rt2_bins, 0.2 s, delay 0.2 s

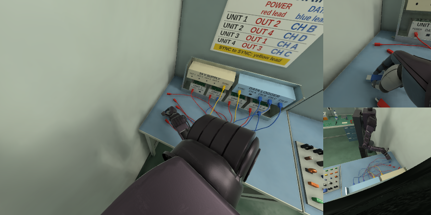R 367 -350 893, 59 19 -79, 31 -95 0, 3, tips 6 29 103, 13 52 106, 6 37 53, -8 36 47, -18 35 43. Base. Head -45 55. Camera 101 -53 1526, 41 -40 -82, -71 -71 0

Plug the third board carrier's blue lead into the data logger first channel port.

0 128 129 126 128 128 128 255 128 123 130 127 132 130 128 128 129 128 128 128 128 128 129 128 128 128 128 128
